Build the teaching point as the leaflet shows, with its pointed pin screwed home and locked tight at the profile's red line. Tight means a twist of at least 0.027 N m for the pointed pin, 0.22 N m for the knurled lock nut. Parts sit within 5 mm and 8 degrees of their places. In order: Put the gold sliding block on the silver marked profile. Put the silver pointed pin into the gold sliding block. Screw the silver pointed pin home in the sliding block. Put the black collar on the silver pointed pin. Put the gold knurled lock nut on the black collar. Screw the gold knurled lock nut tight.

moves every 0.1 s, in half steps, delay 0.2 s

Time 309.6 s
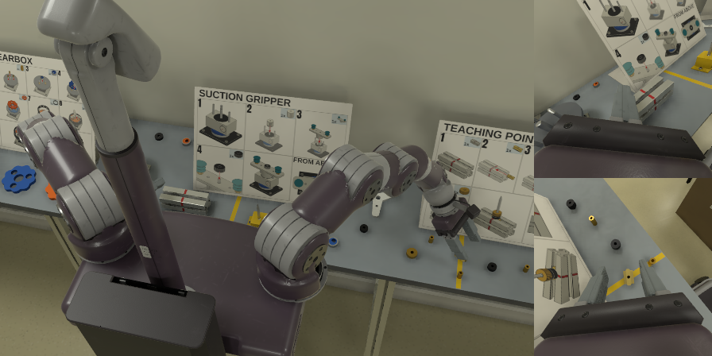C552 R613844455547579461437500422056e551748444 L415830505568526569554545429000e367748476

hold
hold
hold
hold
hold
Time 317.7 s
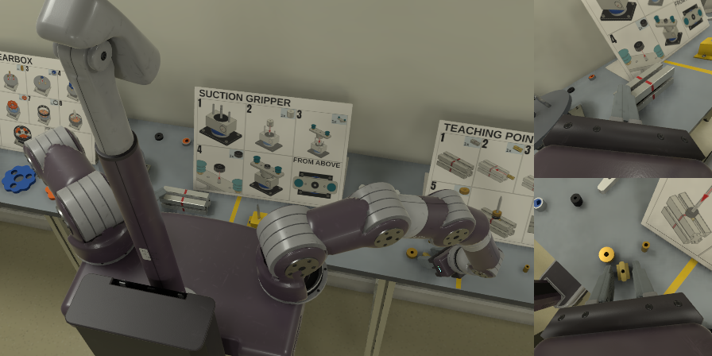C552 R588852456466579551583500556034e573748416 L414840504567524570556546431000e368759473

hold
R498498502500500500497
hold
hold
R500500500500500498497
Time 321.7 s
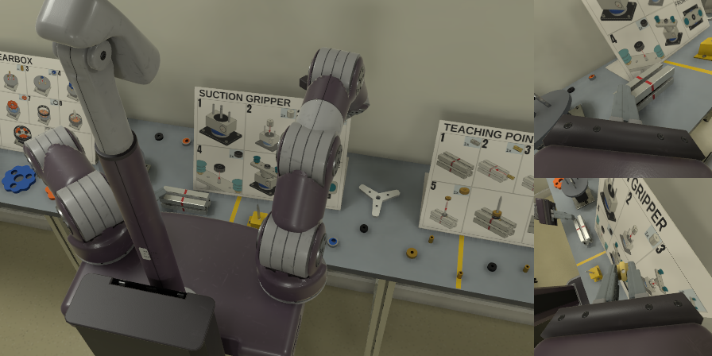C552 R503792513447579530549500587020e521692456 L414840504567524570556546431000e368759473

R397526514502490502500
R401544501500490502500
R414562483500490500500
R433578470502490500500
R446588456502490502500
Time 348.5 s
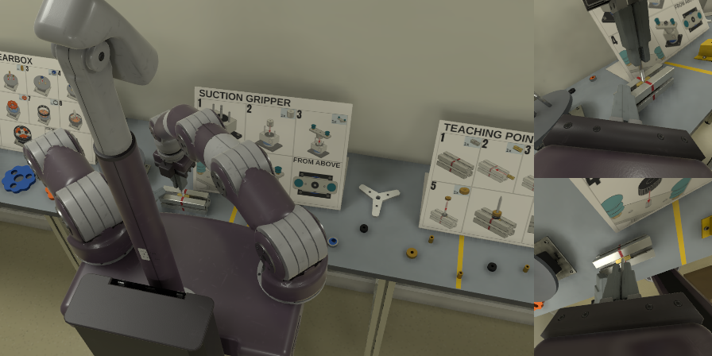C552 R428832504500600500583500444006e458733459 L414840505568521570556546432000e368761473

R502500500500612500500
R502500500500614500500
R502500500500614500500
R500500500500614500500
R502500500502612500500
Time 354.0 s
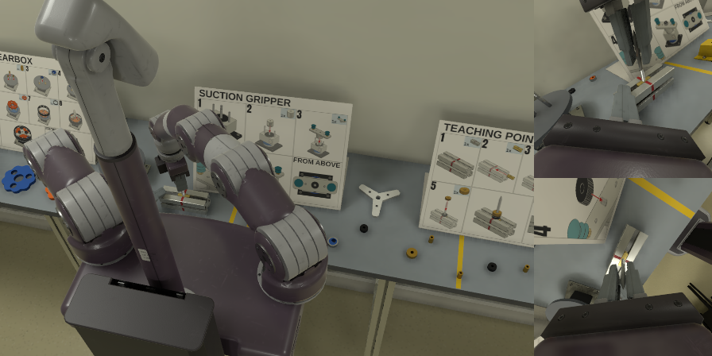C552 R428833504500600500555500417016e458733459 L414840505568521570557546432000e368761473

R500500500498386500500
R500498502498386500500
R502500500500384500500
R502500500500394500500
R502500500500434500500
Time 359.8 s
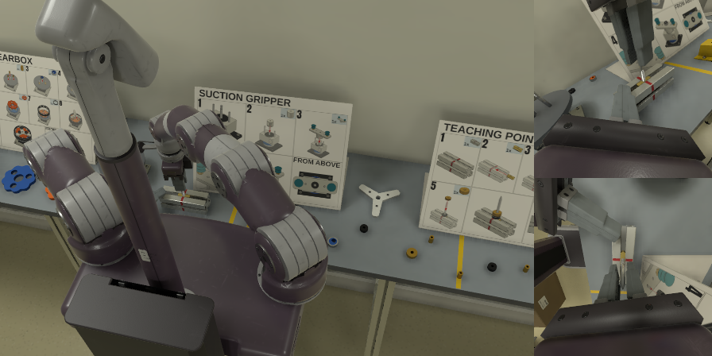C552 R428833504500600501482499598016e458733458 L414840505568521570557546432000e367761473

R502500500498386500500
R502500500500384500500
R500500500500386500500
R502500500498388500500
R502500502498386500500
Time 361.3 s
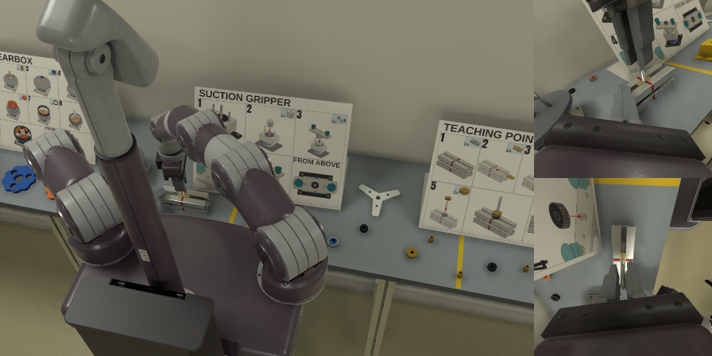C552 R428833504500600500507500400016e458733459 L414840505568521570557546432000e367761473

R502498502500386500500
R502500500500388500500
R502500500500386500500
R502500500500386500500
R500500502500386500500
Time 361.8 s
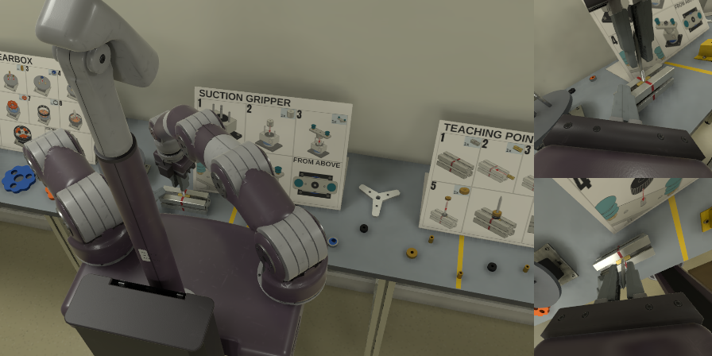C552 R428833504500600500593500465016e458733459 L414840505568521570557546432000e367761473

R500500500498392500500
R502500500498432500500
R502498500500476500500
hold
R500500502500500500484
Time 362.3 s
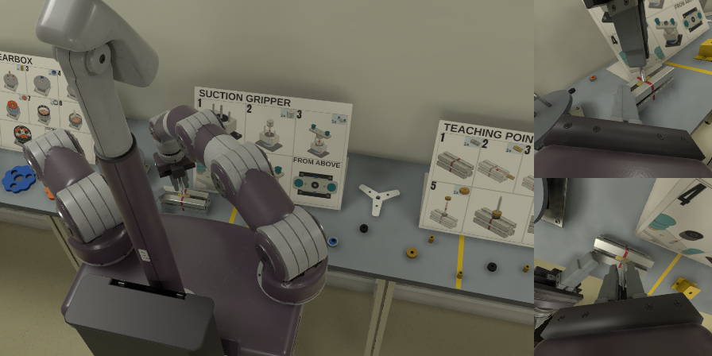C552 R428833504501600500594500535016e458733459 L414840505568521570557546432000e367761473

hold
hold
R502500500
hold
hold
R502500500500546500500
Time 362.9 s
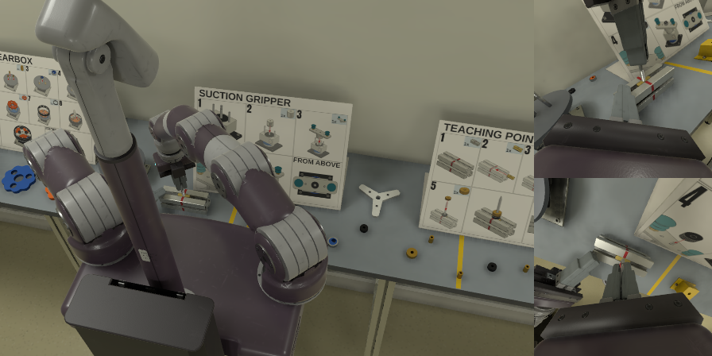C552 R428833504500600500594500535006e458733459 L414840505568521570557546432000e368761473

R502500500500592500500
R500500500500614500500
R500500502502614500500
R500500500502614500500
R502500500500614500500
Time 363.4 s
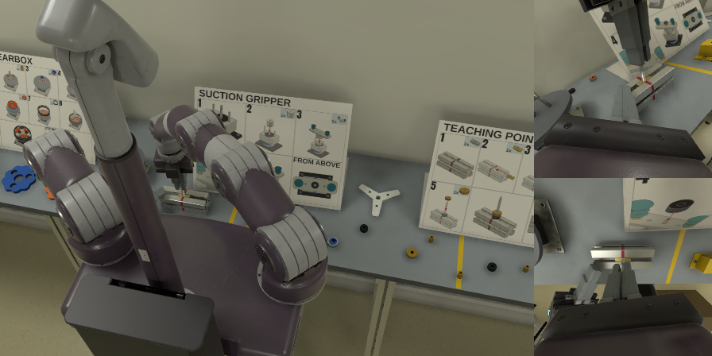C552 R428833504500600500596500473006e458733459 L414840505568521570557546432000e367761473

R502500500500614500500
R502500502500614500500e504506497
R500500502500616500500
R500500500500616500500
R500500500502612500500
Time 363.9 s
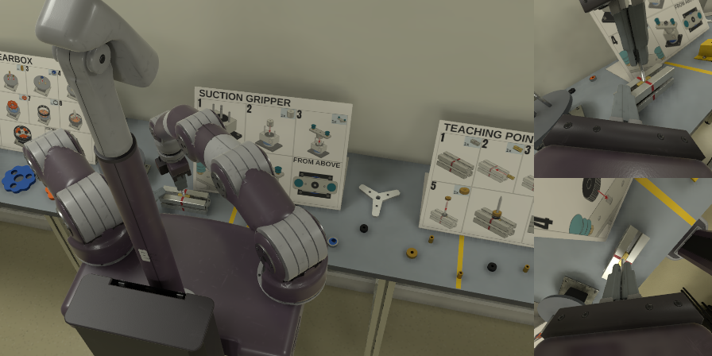C552 R428833504500600500536500407006e458733459 L414840505568521570557546432000e367761473

R502500500502614500500
R502500500500614500500
R502500502500616502500
R500500502500614502500
R500500502500614500500
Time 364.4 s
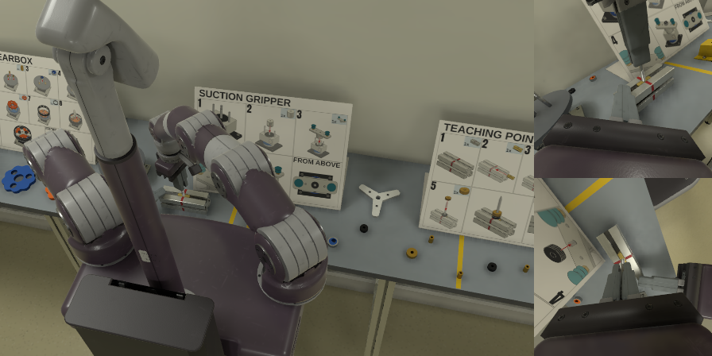C552 R428833504500600500429500430006e458733458 L414840505568521570557546432000e367761473

R500500500500614500500
R500500500502614500500
R502500500502614500500
R502500502500612502500
R502500502500614502500
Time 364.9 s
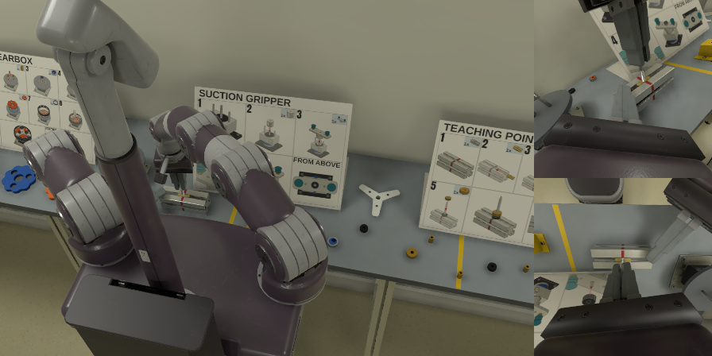C552 R428833504500600500401500516006e458734458 L414840505568521570557546432000e367761473

R502500500502614500500
R500500500502614500500
R500500500500614500500
R502500502500614500500
R502500502502614500500
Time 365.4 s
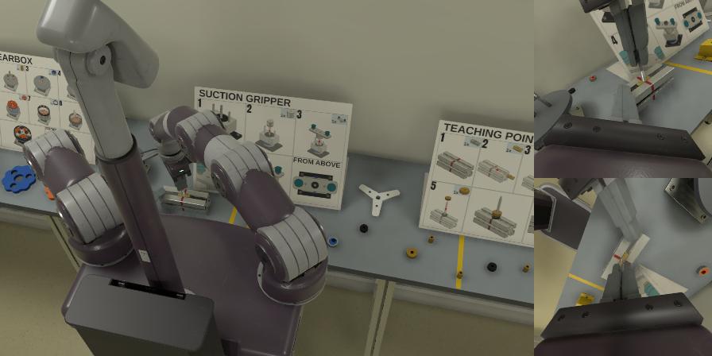C552 R428833504500600501463500593006e458733458 L414840505568521570557546432000e367761473

R502500500502614500500
R502500500500606500500
R500500502500568500500
R500500502
hold
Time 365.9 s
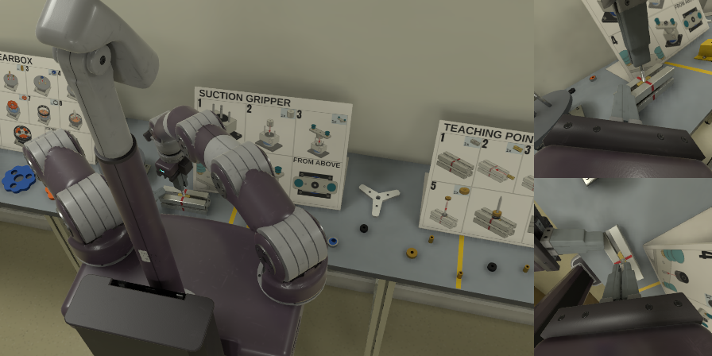C552 R428833504500600500565500576006e458734459 L414840505568521570557546432000e367761473

hold
R502500500500500500510
hold
hold
hold
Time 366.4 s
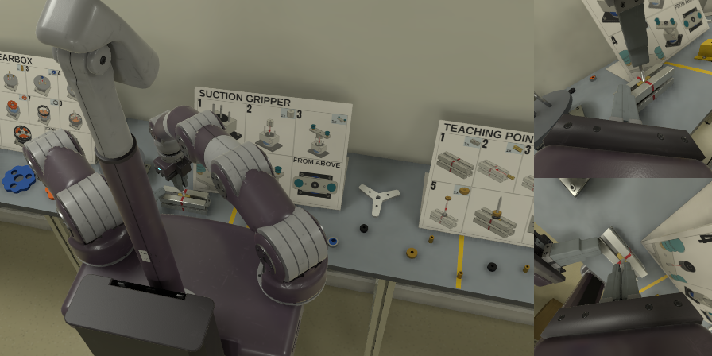C552 R428833504500600500569500573008e458734459 L414840505568521570557546432000e367761473

R500500500500476500500
R500500500500434500500
R500500502500402500500
R502498502500392500500
R502500500498390500500
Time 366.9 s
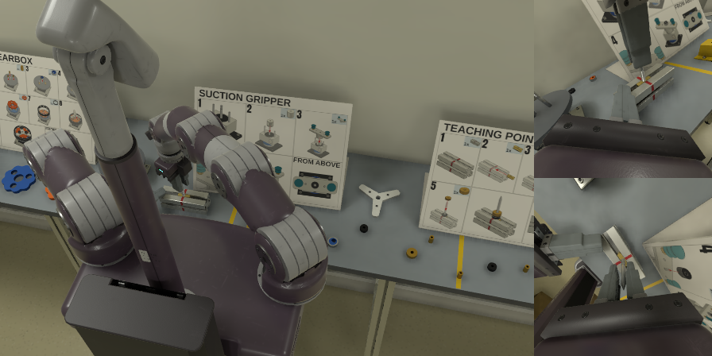C552 R428833504501600500552500586016e458734458 L414840505568521570557546432000e367761473

R502500500498390500500
R502500500498390500500
R500498500500390500500
R500500500500390500500
R502500500500390500500
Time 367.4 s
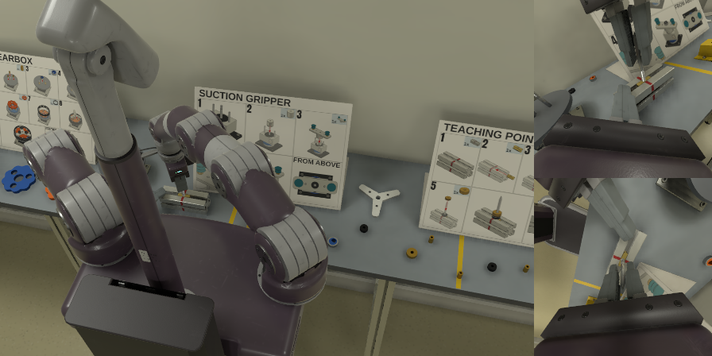C552 R428833504500600500457500590016e458733459 L414840505568521570557546432000e367761473

R502500500498390500500
R502500502498390500500
R500500502498390500500
R500500500500390500500
R500498500500392500500
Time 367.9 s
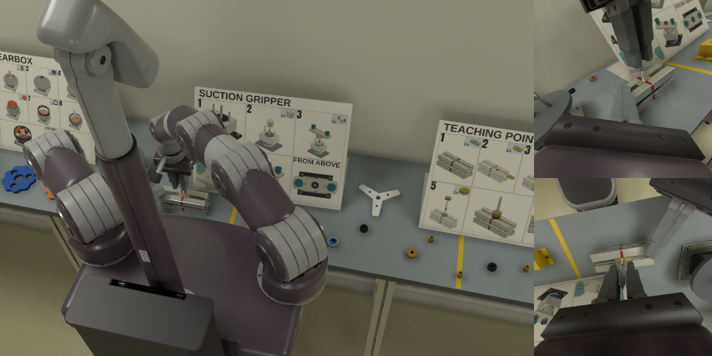C552 R428833504500600500401500513016e458733459 L414840505568521570556546432000e367761473

R502498500500392500500
R502500500500390500500
R502500500500390500500
R500500500500392498500
R500500500500392498500
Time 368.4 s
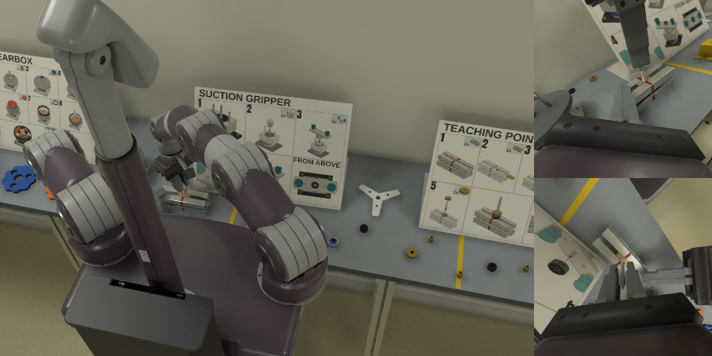C552 R428833504499600500444500417016e458733459 L414840505568521570556546432000e367761473

R502500500500416500500
R502498502500456500500
hold
R500500500
R500500500500502500484
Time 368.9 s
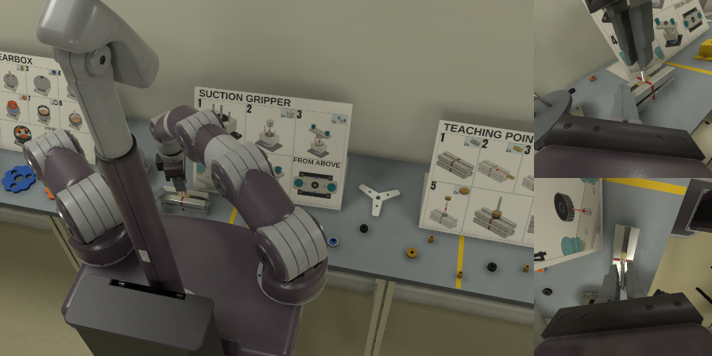C552 R428833504500600500509500400016e458733459 L414840505568521570556546432000e367761473

R502500500
hold
hold
hold
hold
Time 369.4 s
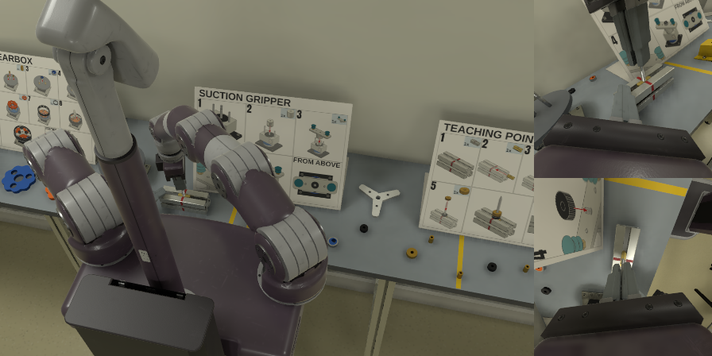C552 R428833504500600500509500400006e458733459 L414840505568521570556546432000e367761473

R500500500500544500500
R500500500500588500500
R500500500500608500500
R502500502500608502500
R502500500500610502500
R502500500500610500500
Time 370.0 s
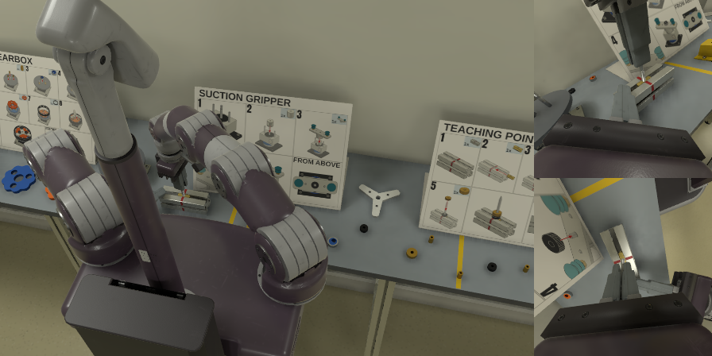C552 R428833504500600500451500413006e458734459 L414840505568521570556546432000e367761473

R500500500500608500500
R500500500500608500500
R500500500500610500500
R502500500500610500500
R502500500502610500500
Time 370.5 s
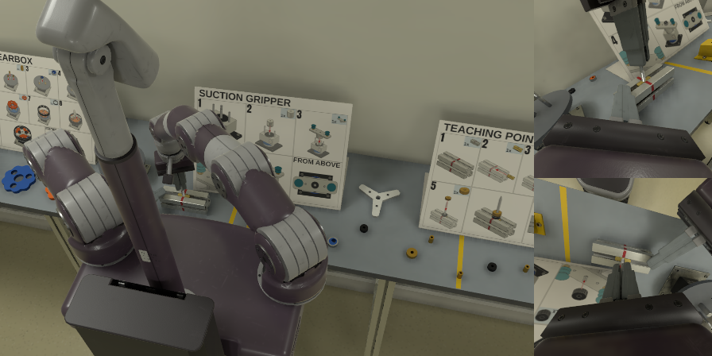C552 R428833504500600500400500493006e458733459 L414840505568521570556546432000e367761473

R502500500502608500500
R500500502500610502500
R502500502500610502500
R500500502500610500500
R500500500502610500500
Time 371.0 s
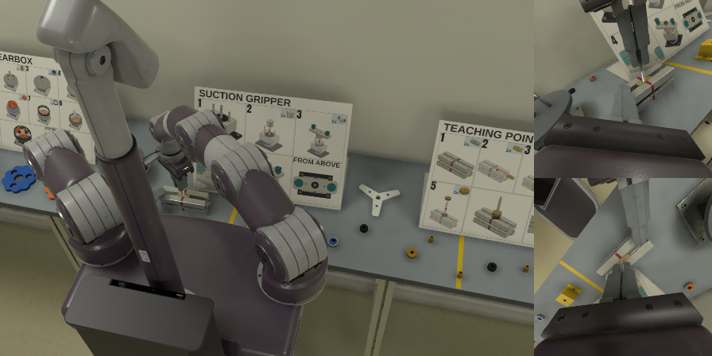C552 R428833504500600500441500581006e458733459 L414840505568521570556546432000e367761473

R500500500502610500500
R500500500502610502500
R502500502500610502500e503508495 Le504502501
R502500502500604500500
R502500502500566500500
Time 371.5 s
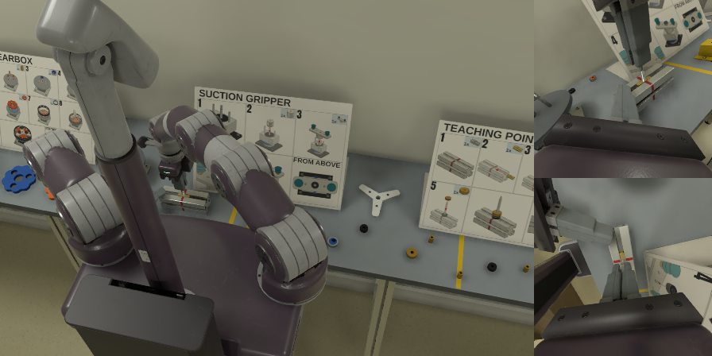C552 R428833504500600500535500594007e458733459 L414840505568521570557546432000e367761473

R500500502502526500500
hold
hold
R500500502500500500518 L502504500
R500496502 L499494496
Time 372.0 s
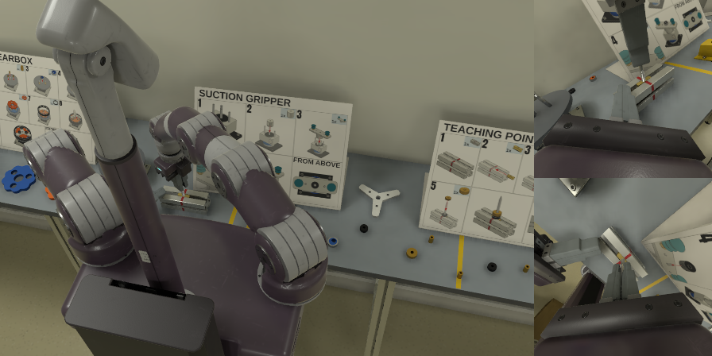C552 R428833504500600500569500573006e458734458 L414840505568521570556546432000e368761473

R500470502 L493474491492494501500
R504436497 L486454486488490498500
R509408493502506500500 L484452488480486499500
R522402488500512500540 L486460500472482502540
R554426481500516500500 L489466520469484511540
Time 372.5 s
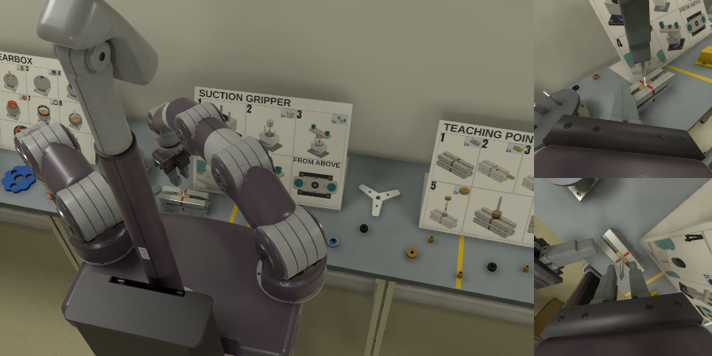C552 R428825505500600500569500572024e459728458 L411834503564527572560541431000e365754473

R587466474498518498500 L492470540473486518540
R606498469498520498500 L493480556475486522525
R610514467498520498500 L492488566478484526500
R610522465500520498500 L491496572482480525500
R610522465500522498500 L488500579485476523500
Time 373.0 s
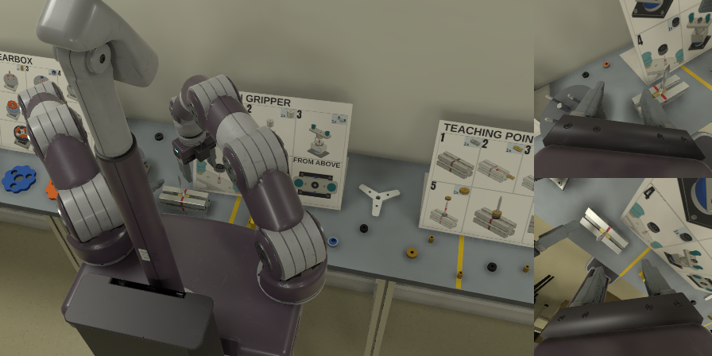C552 R449814499500600500581500559064e470706455 L408827514545555570565533432064e377728484

R610522465500522500500 L488504579487470518500
R610522467498520500500 L490506577488466514500
R612522466498520498500 L491508572491464509500
R610522467500520498500 L490508568493462507500
R608522467500520498500 L490508564496462501500
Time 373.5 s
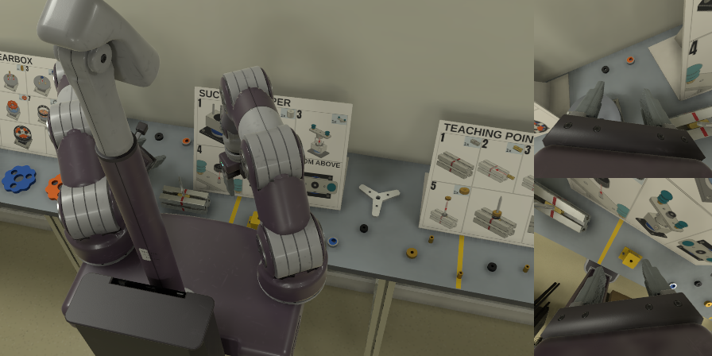C552 R475819491499600500590501544064e483703455 L405828533520567571575536445064e393721489

R610522465500520498500 L491508560497462496500
R612522464500520498500 L493510556499462494500
R612522466500522498500 L492512554499462492500
R610522468500522498500 L494512550500462490500
R610522467500520498500 L493512548504464487500
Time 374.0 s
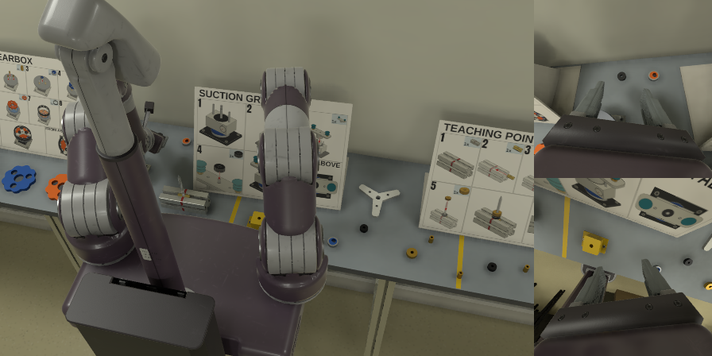C552 R503825482499600500596501526064e500703456 L403831550498570571590532472064e405723493

R610522467500520498500 L494516541503466483500
R610524465500520498500 L494518539503466483500
R610524467500520498500 L496522537505468481500
R610522468500520498500 L495524533505468479500
R610522468500522498500 L494526529505470479500
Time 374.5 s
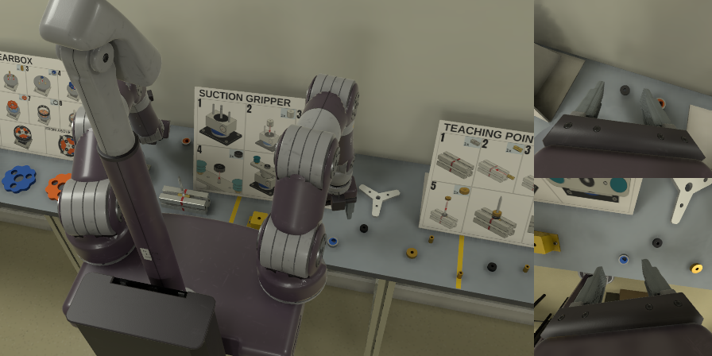C552 R534832472499600500600501506064e526708453 L402836563485570569598517505064e411732495

R608522467500520498500 L496526523503474481500
R610522467500520498500 L496528515504480485500
R608520467500520498500 L497526507502486490500
R606522469500520498500 L496518501
R597524471500518498500 L498504500502498498500
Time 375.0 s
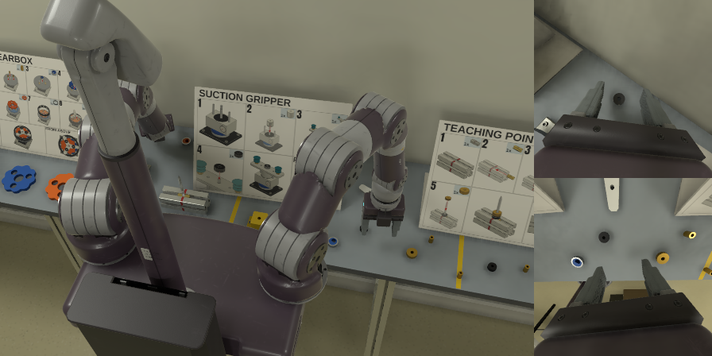C552 R560837465499600500599501489064e542714446 L402843569481571567597502525064e412741495

R574530478499514496500 L498498498
R548532484499510496500
R521522493500506498500
hold
R500498498
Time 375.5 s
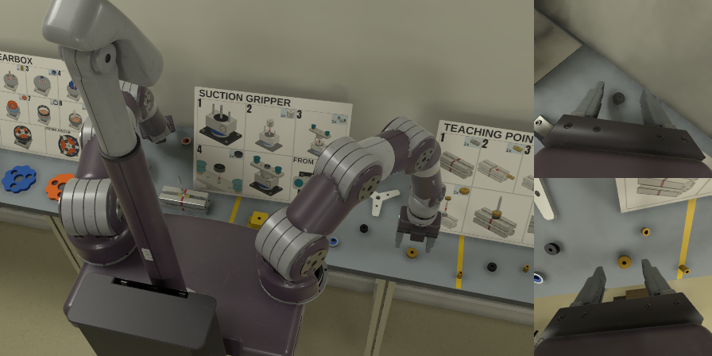C552 R579845459499600500597500476064e555724440 L402844569481571567596500527064e412743495

hold
hold
hold
hold
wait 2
R495498497
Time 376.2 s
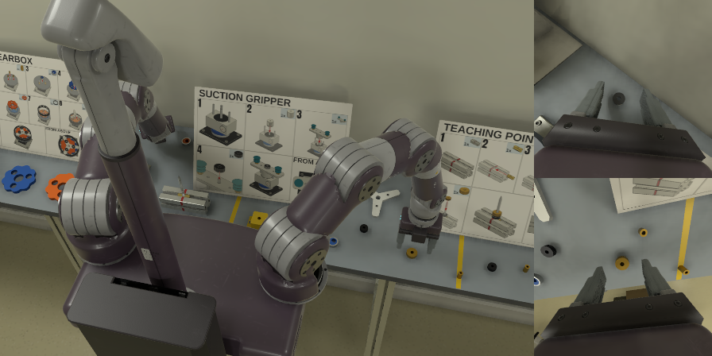C552 R579845459500600500597500476064e555725439 L402844569481571567596500527064e412743495

hold
hold
hold
L494512501500500500478
L492526501
L492530499
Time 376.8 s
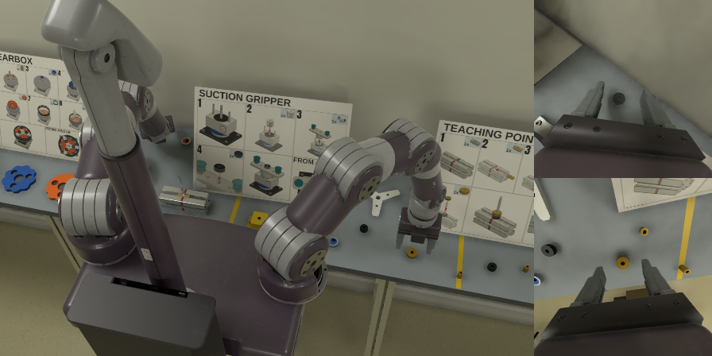C552 R579845459500600500597500476064e555725439 L402844569481571567596500527064e412744495

L496524499
L498516498
L500510498
L500504498
hold
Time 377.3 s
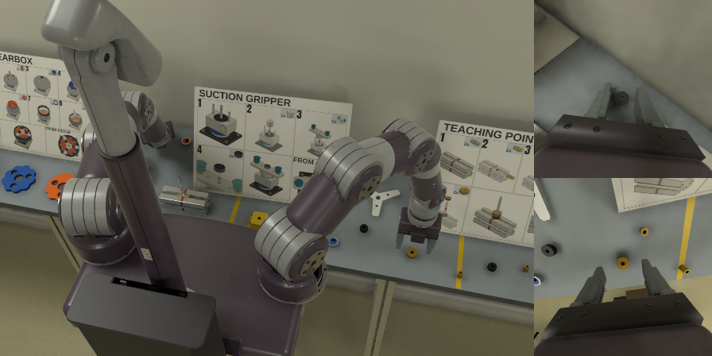C552 R579845459500600500597500476064e555725439 L401851570481572567596500527042e411751494

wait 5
L498500498
L498502498500500500485
L498502498
hold
hold
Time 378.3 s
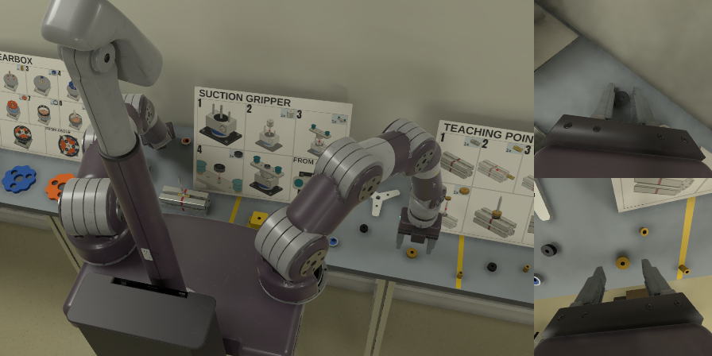C552 R579845459500600500597500476064e555725439 L401852570481571567596500527027e411752493

L500498498500500500486
hold
L500494498
L497472496500502502500
L499446494499506504500
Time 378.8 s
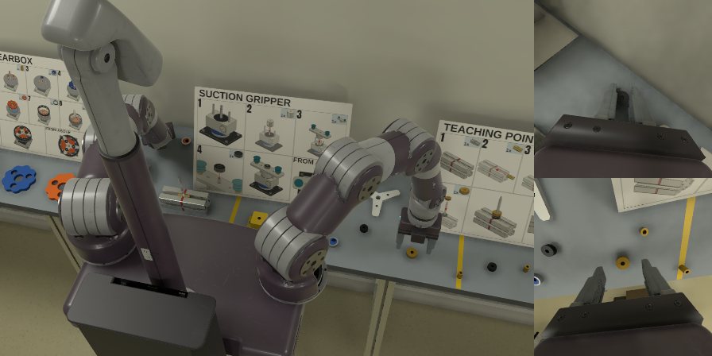C552 R579845459500600500597500476064e555725439 L401852570481571567596500527024e411753493

L503432483496518511500
L507436467493528519500
L509446452491532522500
L511456444491532520500
L516464437490534516500
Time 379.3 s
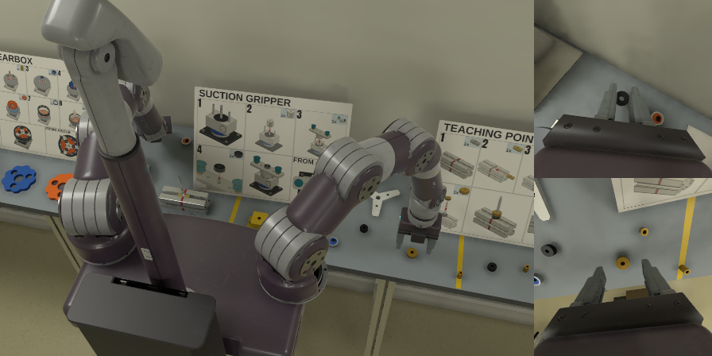C552 R579845459500600500597500476064e555725439 L402839565484572568599511513024e411738495

L517472430490536514500
L518478424492538511500
L521482418491540509500
L523484413493540505500
L524486409494540501500
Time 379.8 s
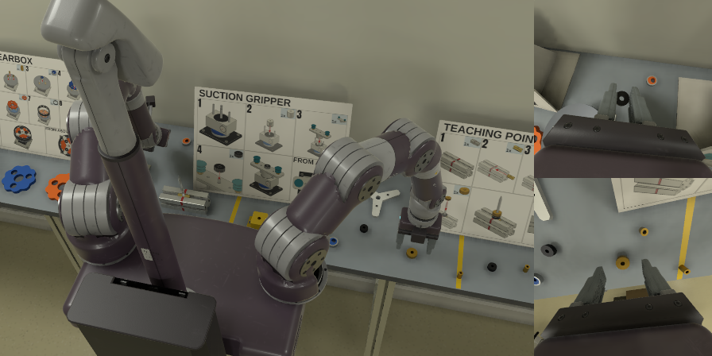C552 R579845459500600500597500476064e555725439 L407830545497575566594524476024e409720491

L527486403495540497500
L529488398494540491500
L530492392494538485500
L531496388495536481500
L531504390496530474500
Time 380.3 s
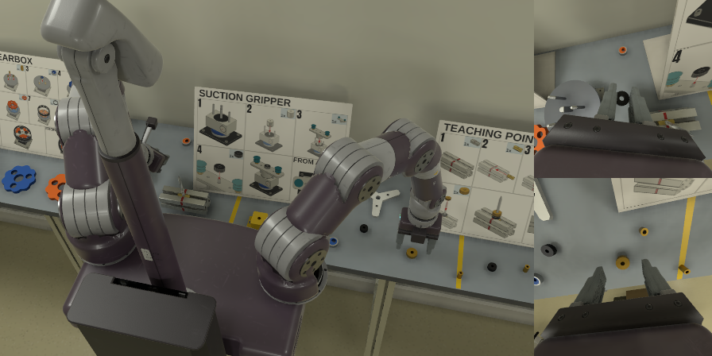C552 R579845459500600500597500476064e555725440 L413827523518578560583521448024e404714488

L529514400495524470500e433546498
L524522419498516472500e438556502
L516524447499510478500
L508516470
L502504488
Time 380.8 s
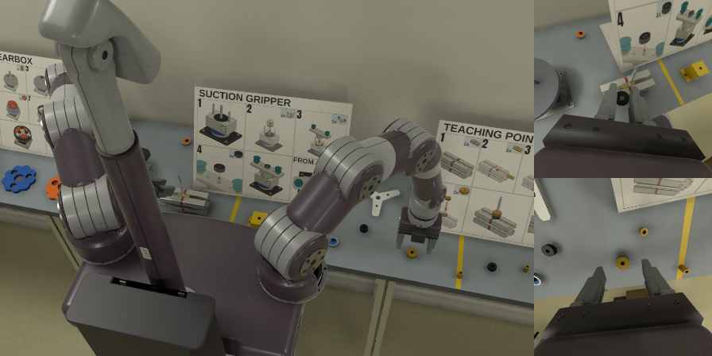C552 R579845459500600500597500476064e555725440 L420831498546573551572502431024e389721487

hold
hold
hold
hold
hold
hold
